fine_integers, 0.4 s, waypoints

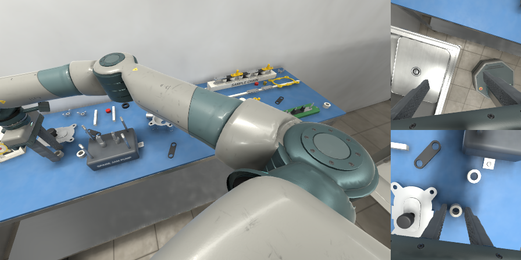R 700 99 21, 0 -1 -100, -90 43 0, 43. L 451 476 306, 0 0 -100, 0 -100 0, 128. Base. Head -44 49. Camera 111 -51 525, 46 -46 -76, -70 -72 0
69988,9854,2070,16761,-26479,70,4279,45092,47568,30625,31396,20,-24,12800,0,0,0,-7725,8627

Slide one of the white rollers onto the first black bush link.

69916,9879,1841,16802,-26549,46,279,45077,47539,30642,31393,19,-25,12800,25,2,2,-7702,8627
